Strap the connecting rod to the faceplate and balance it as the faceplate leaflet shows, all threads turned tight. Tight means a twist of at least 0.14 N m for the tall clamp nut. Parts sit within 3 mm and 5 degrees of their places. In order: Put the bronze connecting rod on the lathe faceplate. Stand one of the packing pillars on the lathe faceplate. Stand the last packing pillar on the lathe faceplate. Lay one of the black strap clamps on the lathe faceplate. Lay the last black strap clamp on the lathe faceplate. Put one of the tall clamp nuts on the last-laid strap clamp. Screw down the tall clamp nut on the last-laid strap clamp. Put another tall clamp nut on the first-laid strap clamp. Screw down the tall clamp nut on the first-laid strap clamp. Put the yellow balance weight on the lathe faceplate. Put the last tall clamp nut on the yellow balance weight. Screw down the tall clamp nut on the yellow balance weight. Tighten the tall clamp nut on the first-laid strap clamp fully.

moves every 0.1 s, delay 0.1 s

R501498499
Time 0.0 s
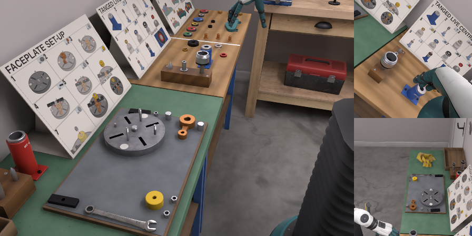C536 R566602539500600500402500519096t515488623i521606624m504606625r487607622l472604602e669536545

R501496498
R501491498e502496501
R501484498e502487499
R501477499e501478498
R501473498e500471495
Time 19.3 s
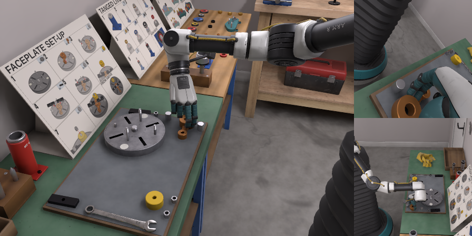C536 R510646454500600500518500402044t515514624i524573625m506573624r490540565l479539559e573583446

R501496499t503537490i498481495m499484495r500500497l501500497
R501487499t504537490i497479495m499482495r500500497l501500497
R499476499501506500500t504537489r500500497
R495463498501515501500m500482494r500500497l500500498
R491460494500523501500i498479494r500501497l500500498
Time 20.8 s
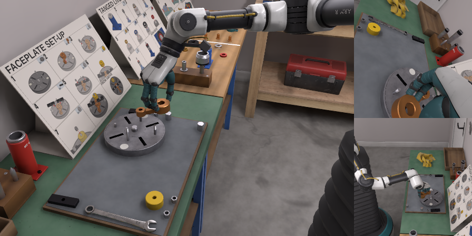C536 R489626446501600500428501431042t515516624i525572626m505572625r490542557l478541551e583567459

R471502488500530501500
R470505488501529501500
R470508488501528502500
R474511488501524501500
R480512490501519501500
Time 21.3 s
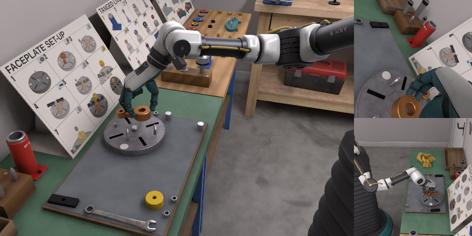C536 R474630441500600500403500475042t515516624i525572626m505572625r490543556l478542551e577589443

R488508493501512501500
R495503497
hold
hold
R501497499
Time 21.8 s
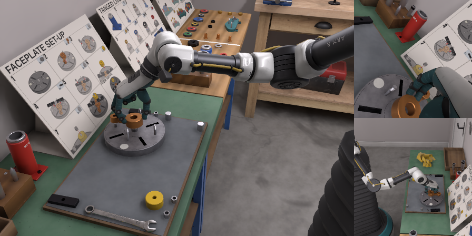C536 R470633439500600500401500485042t515516624i525572626m505572625r490543556l478542551e574594437

hold
R501499499503498502500
R501500501505497503500
R501501501505497503500
R501500501
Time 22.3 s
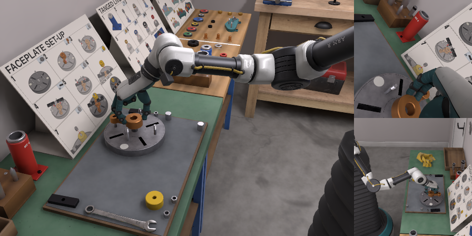C536 R470634440497600504401498483042t515516624i525572626m505572625r490543556l478542551e574595437

R501501500
R501502499
R501503499
R501502499
R501502499
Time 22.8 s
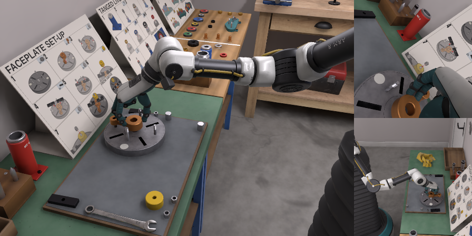C536 R470637440497600505402498482042t515516624i525572626m505572625r490543556l478542551e575596435

R501502499
R501503499
R501503499
R501502499
R501501500500500501500
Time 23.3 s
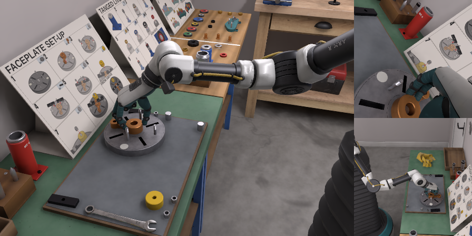C536 R470640440497600505402498482042t515516624i525572626m506572625r490543556l478542551e575597434

R501500500
hold
hold
R501497499
hold
hold
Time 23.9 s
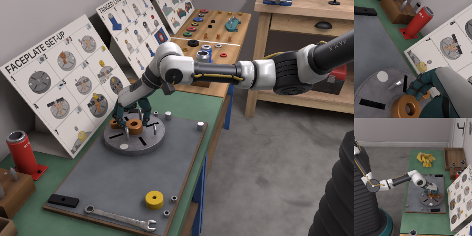C536 R470640440496600505402497482042t515516624i525572626m506572625r490543556l478542551e575597434

hold
R501498499t501523496i497487497m500489496
Rt500504500i499498500m500498500
Rt500498500i500502500m500502500
Rt500497500i501504500m500504500
R501499500t500494499i500509499m500507499r500499502l500499501
Rt500494499i499510499m500509499r501497503l501497503
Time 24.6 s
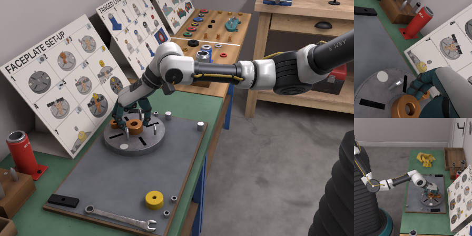C536 R470640440496600505402497482048t515512624i525575626m506576625r490543556l478542551e575597434

Rt500498500i499506500m501506500r500498506l501498505
Rt500502500r500499504l501499503
R501496498i500499500r500500503l500501504
R501491498t500502500r500500502l500499504
R501485499r500500502
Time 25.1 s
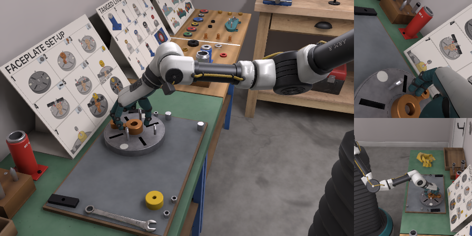C536 R470639440496600505402497482058t515510624i524583625m506583625r490540562l478540556e575597434

R501478500r500500502l501499502
R501476499r500500502l501500501
R501475499r500500502
R501481498r500500502
R501488499
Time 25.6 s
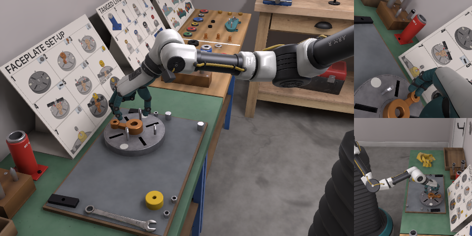C536 R470630440496600505402497482057t515511624i524582625m506583625r490540565l479539559e575594438

hold
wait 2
Rm500499500
Rt500496501i498506501m499490497
Rt500488501i496514501m498477485
Rt500481500i495518500m499464463
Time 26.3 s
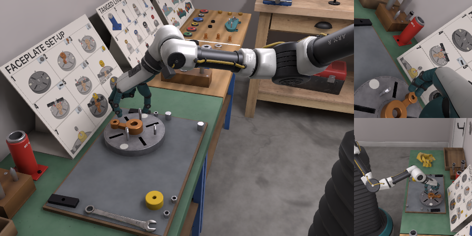C536 R470629440496600505402497482057t515510624i524584626m506580625r490540566l479539559e575592439

Rt500482498i494516497m501473457
Ri495509497m501486470
hold
Rm500499494
Rt500499500
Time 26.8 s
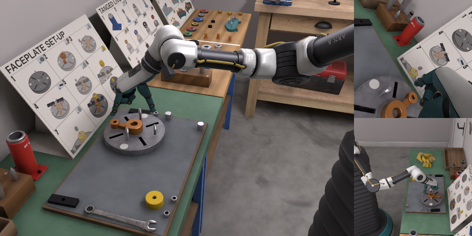C536 R470629440496600505402497482069t515488623i516601625m506543578r490540566l479539559e575593439

hold
hold
hold
R503489499500502499500t500509501i499491500
R506482500499505498500t500512501i499489500
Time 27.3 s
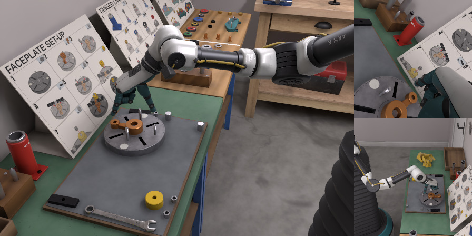C536 R470628440496600505402497483067t515490624i515600626m506543575r490540566l479539559e575592439

R516487502498513495500t500513501i500490500
R525502504496521493500t500513500i500490499
R531514505496526492500t500513500i500488500
R532517505496528493500t500512500i500488500
R531517505497529495500t500512500i500488500
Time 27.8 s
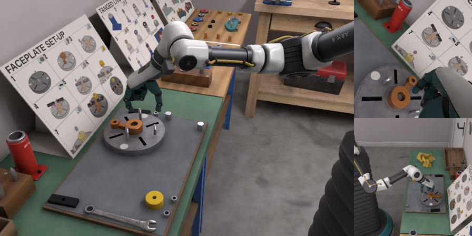C536 R480628442506600500401506510038t515509624i515582625m506543575r490540566l479539559e580590443

R530516505498529497500t500510500i500489500
R529514505498529498500t500509500i500495500
R529512504498529500500t500499500i500499500
R529509504499529502500t500507499i501490498m500500499r500500499l500500499
R529508504500529504500t500503500i500497500m500501500r500501500l500500501
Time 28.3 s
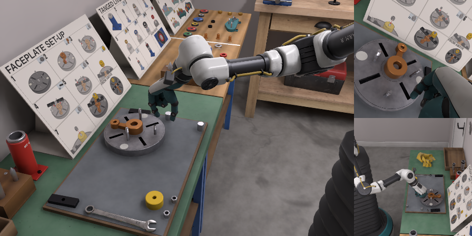C536 R495636444506600492419509558021t515520624i515570625m506543574r490540566l479539559e593590448

R528506504500528506500t501510498i501491498m500500499r500500499l500500499
R527504504500528508500t502522494i503481494m500500497r500500498l500501498
R526502503500527510500t500499501i500503501m500500501r500500501l501500500
R526500503500527511500t499493502l500500501
R525498502499526513500i498514503
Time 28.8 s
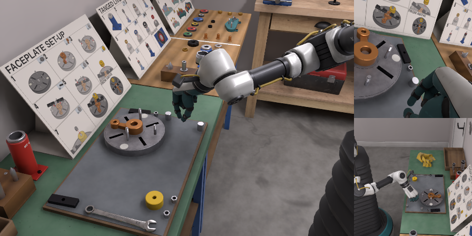C536 R506638446490599493449502586004t516533623i517560624m506543573r490540565l479539559e601588450

R525496502499525514500
R524494501499524516500i499501500
R524491501499523517500
R523489500499522518500
R523488499498521519500
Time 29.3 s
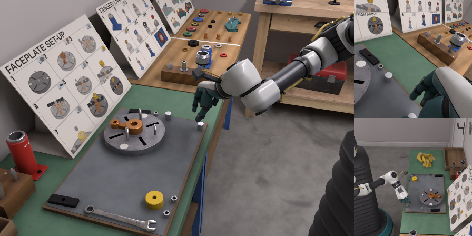C536 R518635448461592501490495599017t515524624i515569625m506543575r490540566l478539560e612581455

R523489498497521520500
R521491498497519521500
R515502498498513515500
R508512497499507509500
R502513497
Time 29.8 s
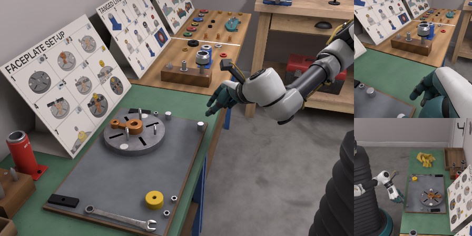C536 R526634448439579511517500599017t515524624i515569625m506543575r490540566l478539560e623586449

R500506497500501501500
hold
hold
R499499499
hold
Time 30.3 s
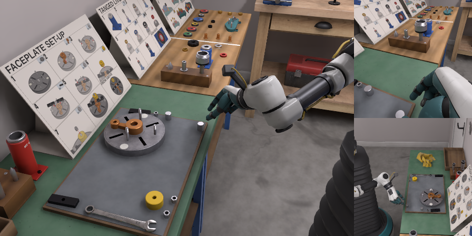C536 R526636448438578511518500598017t515524624i515569625m506543575r490540566l478539560e625590446

hold
R498500498
R497500498
hold
hold
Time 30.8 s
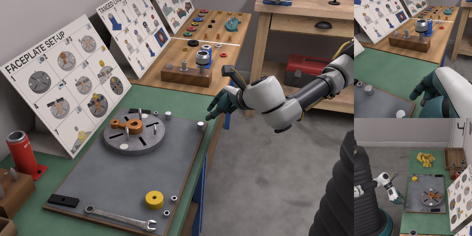C536 R526636448438578511517500598017t515524624i515569625m506543575r490540566l478539560e625590445

hold
R496508500
R493517501
R489524501
R488524500
R488520500
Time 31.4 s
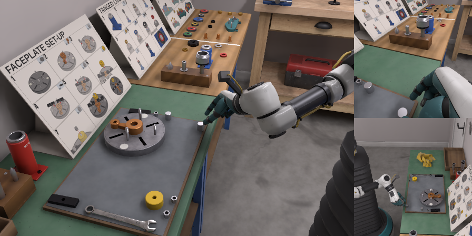C536 R524641449439578511518500598017t515524624i515569625m506543575r490540566l478539560e625597439

R491515500
R494507500
R498502499
hold
hold
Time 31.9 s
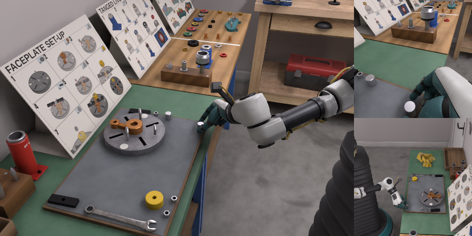C536 R520648449439578511517500598017t515524624i515569625m506543575r490540566l478539560e623603433

hold
Rt500505500i500495500
hold
Rt500505500i500494500
Rt500504500i500494500
Rt500502500i500494500
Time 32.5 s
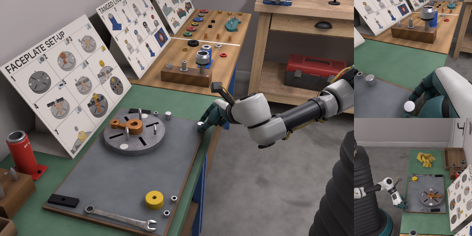C536 R520648449438578511517500598009t515529624i515563626m506543575r490540566l478539560e623603433

Rt500499500i501494500
Rt500504499i501495499m500500499r500500499
Rt501512497i502490496m500500497r500500497l501500498
Rt502519494i502485494
Rt502519494i502485494m500500497r500500497l501500497
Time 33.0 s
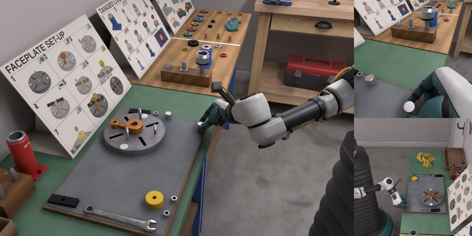C536 R520648449439578511517500598007t515530624i516560625m506544572r490540564l479539558e623603433

R499498499i503484494m500500497r500500497
R497493499m500500497r500500497l501500497
R492487500m500500497r500500497
R482482503500496500500m500500497r500500497l500500498
R471481506500492500500m500500497l500500498
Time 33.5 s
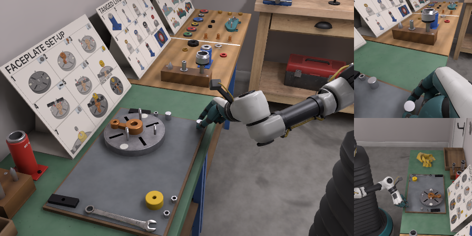C536 R519645449438578511517500598006t515531624i517560626m506544568r490540560l479539555e622602434

R460482509500486500500m500500497r500501497l500501498
R452485511500481500500
R448488513500477500500m500500497l500501499
R448489513500475500500
R451491512500476500500t503517495m500501498r499501499l500501499
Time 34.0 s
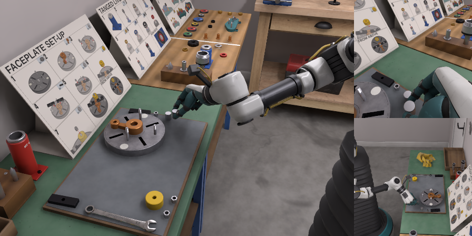C536 R498639454438578493490500599006t515531624i517560626m506544564r491541557l479540552e611594445

R457492510500479500500
R463492508500484500500
R469492507501488501500r500502499l500501499
R475494505501491501500
R481497503500494500500
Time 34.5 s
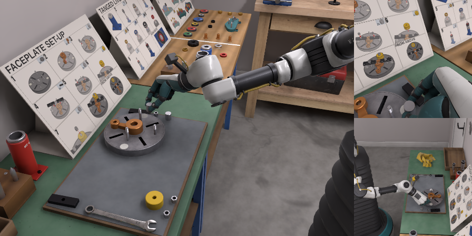C536 R479636458442578476461500592006t515531624i517560626m506545563r490543556l478542551e597591447

R489497501500497500500
hold
hold
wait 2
R501499499
hold
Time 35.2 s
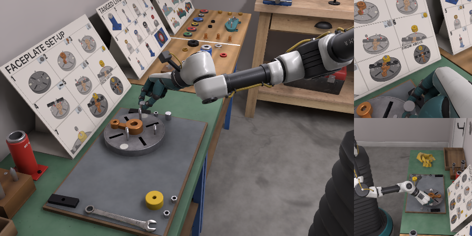C536 R476635459443578474458500591006t515531624i517560626m506545563r490543556l478542551e595592446

R502498499t503518495
hold
R501498499
hold
hold
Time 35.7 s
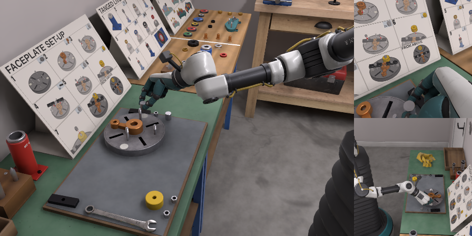C536 R477635459443578474458500591006t516531625i517560626m506545563r490543556l478542551e596592447

R500504499
R501510499
R501513499
R501511499501499500500
R500508499
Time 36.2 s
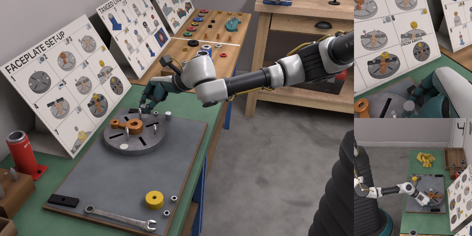C536 R477640459443578474458500591006t516531625i517560626m506545563r490543556l478542551e595595444

R500505499
R500502499t504517494
R501501499
hold
Rt501512496i500488496
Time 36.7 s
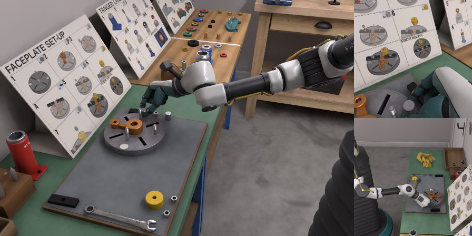C536 R477642459443578474457499590006t518531624i517560626m506545563r490543556l478542551e595596442

Rt500508498i500493498
Rt500508498i500493498
Rt500510497i501491497
Rt500505499i500495499
Rt500501500i500499500
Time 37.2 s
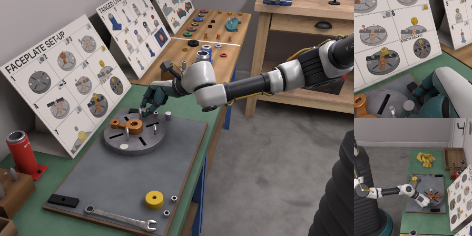C536 R477642459443578474457499590007t518531624i515561625m506545563r490543556l478542551e595596442

Rt500498500i500502500
Rt500496500i500504500
R500499499t499494500i499507500m500500502r500499502l500499501
Rt498495500m500497504r500496504l501497503
Rt498499500i500503500m500500505r500499505l500499504
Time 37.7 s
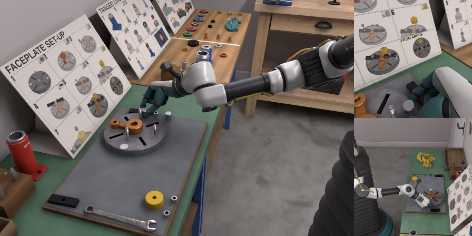C536 R477642459444578474458499591014t518526625i515565626m506545563r490543556l478542551e595597442

Rm500500504r500499503l500499503
R502493499500501501500m500500507r500501505l500499506
R507484500t499501500
R513480499500507499500m500500505
R519482498501517497500r500500502
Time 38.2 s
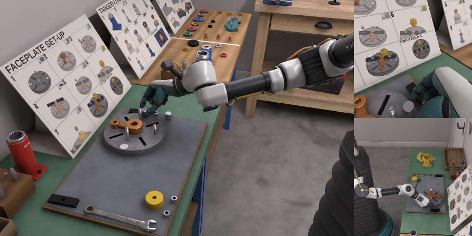C536 R478639459443578475459499591015t515525625i515568626m506543573r490541564l478539559e597593446

R522487497501526496500
R522490497501529495500r500499501
R520493497500530495500r500499501
R518496497500530495500
R518498498499531495500
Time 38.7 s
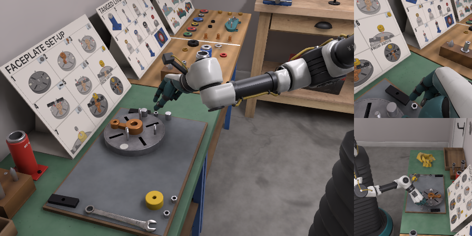C536 R488634460443582500499500600015t515526625i515568626m506543574r490540566l478539559e596600439

R519499498499531494500
R520500498499529495500
R521500497498527495500
R518500498498521496500
R510499498499512498500
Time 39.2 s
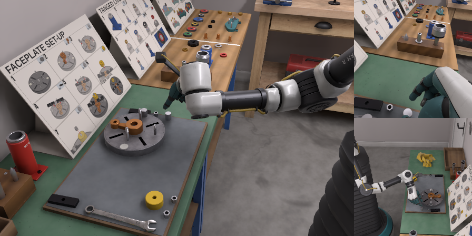C536 R498634460454586522544500590015t515526625i515568626m506543574r490540566l478539559e587607427

hold
hold
hold
R498508501t500499500i500501500
R495517502
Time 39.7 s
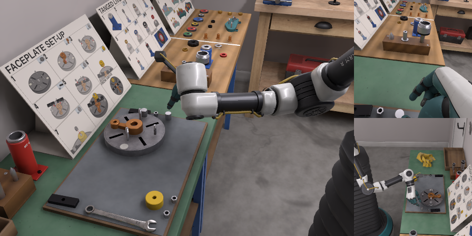C536 R499635460457587525550500587015t515526625i515568626m506543574r490540566l478539559e586608426

R493525503
R492525503
R493521503
R495515502
R497508501
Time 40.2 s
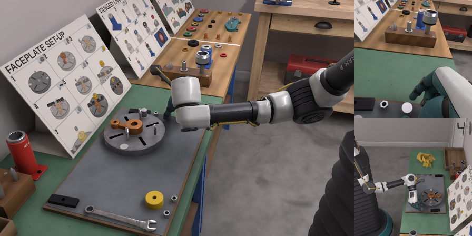C536 R496647462457587525550500587017t515525625i515569626m506544574r490540566l478539559e584610421

hold
hold
hold
Rt500506500i500493500
hold
Rt500506500i500493500
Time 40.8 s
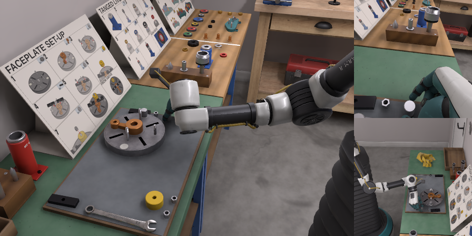C536 R495648462457587525550500587013t515527625i515566626m506544574r490540566l478539559e584610420

Rt500505500i500493500
Rt500501499i500496499
Rt500507498i501492497m500500499r500500499
R500498499500500499500t501514496i502486495m500500497r500500497l501501498
Rt502519494i503483494
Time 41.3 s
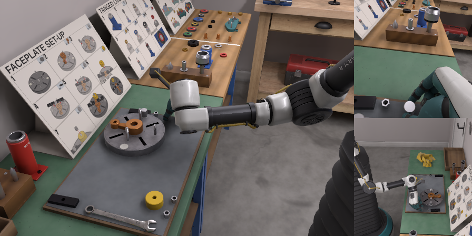C536 R496648462457587525550500587007t515530625i516560625m506544573r490540565l478539559e583610420

R500497499m500500497r500500497l501501497
R501490499t502519494i503483494m500500497r500500497
R501481499m500500497r500500497l500500498
R501467499m500500497r500500497l500500498
R500457499501501500500
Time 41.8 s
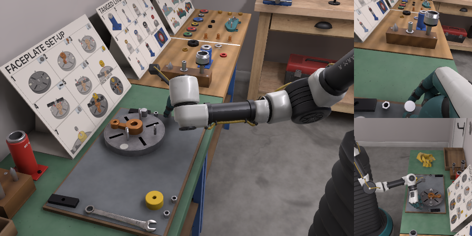C536 R496644462457587525550500587006t514531624i516560626m507544569r490540561l479540555e583609421

R498447497501503500500t503518494m500500497r500501497l500501498
R495443493500504500500
R488446483500504500500m500500497l500501498
R481453473500504500500m500500497r499501498l500501498
R473466462500504500500
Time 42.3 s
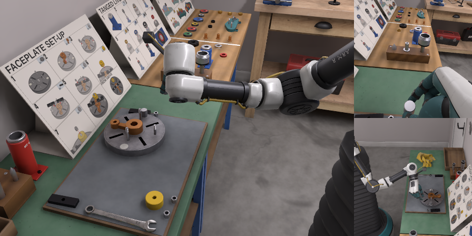C536 R493620459458587527554500584006t515532624i516561626m507544565r490541558l478541552e577605424

R468479455500504500500
R465491451500504500500m500501499r500502499
R465499451500504500500
R467509453500504500500
R470519456500504501500
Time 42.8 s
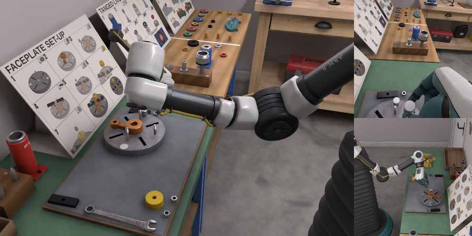C536 R476614436461587530560500580006t515532624i516561626m507545563r490543556l478542551e553602395

R475529462500503501500
R480533470500503501500
R487534480
R492531486500502501500
R496526491
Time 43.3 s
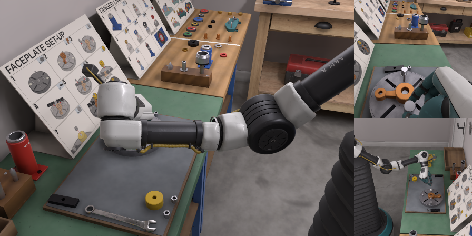C536 R467628424462587532564500577006t515532624i516561626m507545563r490543556l478542551e548599383

R497519494
R499509497500500500500
hold
hold
hold
hold
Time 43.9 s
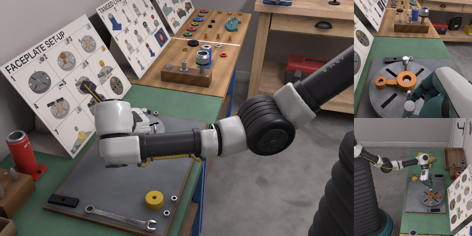C536 R465635422462587532564500576006t515532624i516561626m507545563r490543556l478542551e546597381

hold
hold
R502498500
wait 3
R501503499
R501508499
R502511498
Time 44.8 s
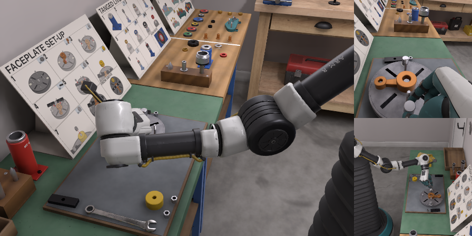C536 R466636422462587532565500576006t515532624i516561626m507545563r490543556l478542551e547598381

R502509498
R502507498
R501504499
R501502499
hold
